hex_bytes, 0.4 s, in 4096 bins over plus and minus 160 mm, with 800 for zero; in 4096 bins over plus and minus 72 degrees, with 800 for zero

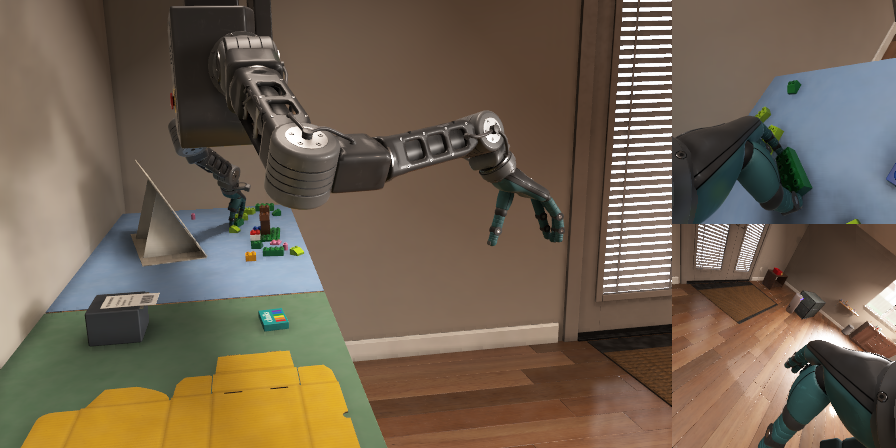R 334 314 1163, 0 100 0, 97 0 26, 96, tips 15 -12 123, 21 106 124, 4 106 125, -13 107 122. L -383 533 2316, -19 98 5, -23 1 -97, 39, tips 15 -9 125, 15 -83 125, 6 -43 68, -10 -40 60. Base. Camera 1334, -1 23 97, 100 3 0

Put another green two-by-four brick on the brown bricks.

8008008008008008000008008008008008008008008008008008008007CA86A4A08337FE933C098008008008008008008007FF7D48007F37EA800800800
